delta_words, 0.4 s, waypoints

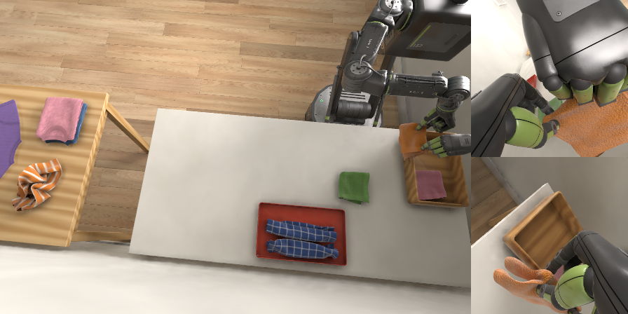R 732 933 402, -31 91 -27, 95 32 -1, 1, tips 15 32 125, 17 52 125, 6 45 63, -10 43 56, -22 42 51. L 731 933 320, -34 94 0, 94 34 -2, 0, tips 15 -42 123, 16 -61 125, 7 -45 63, -10 -43 56, -22 -41 51. Base. Camera 1125, 0 96 29, 100 0 0

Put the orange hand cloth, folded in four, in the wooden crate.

R right 109 down 96 near 16 tipaway 0 close 1t502525490i503479490m500500500r500500500l501499500 L right 110 down 97 near 15 tipright 1t502483492i504521491m500500500r500500500l501501501 B500500500
